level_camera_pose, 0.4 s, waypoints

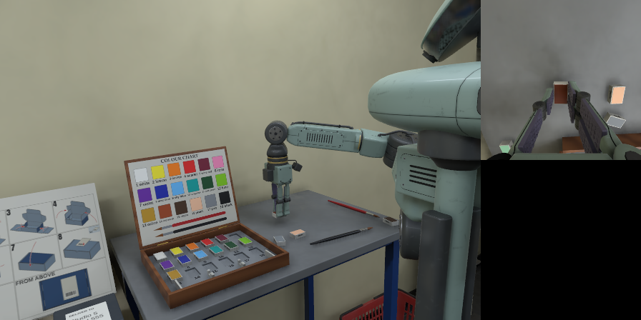R 104 374 1015, 0 100 0, 43 0 -90, 24. Base. Camera 422, -1 20 98, 100 6 0
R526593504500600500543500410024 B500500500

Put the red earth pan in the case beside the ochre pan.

R517585492500600500521500402014
